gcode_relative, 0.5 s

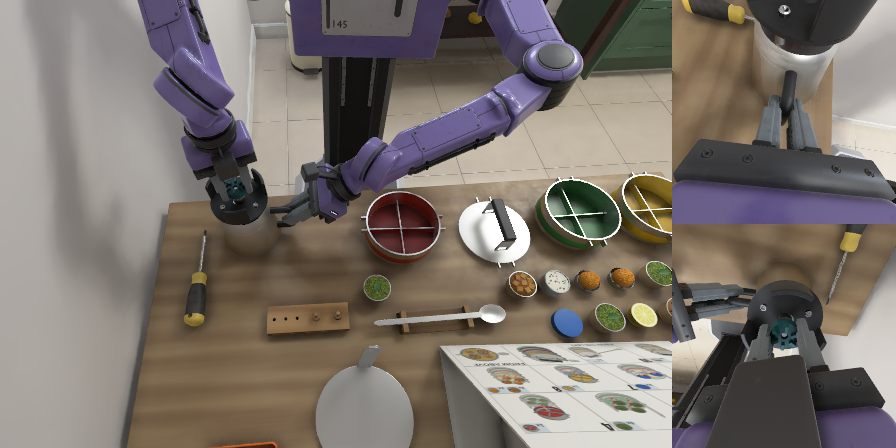R 531 -237 161, 0 0 -100, 42 -91 0, 32. L 522 -151 61, 9 -76 -65, -99 -12 0, 14. Base. Camera 895 -59 674, -50 0 -87, -2 100 1

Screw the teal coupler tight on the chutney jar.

T1 G91 G1 X-0.1 Y0.0 Z0.0 A0.0 B-0.2 C-64.0 S0.2
T2 G91 G1 X0.0 Y0.0 Z0.0 A0.0 B0.0 C0.0 S0.7
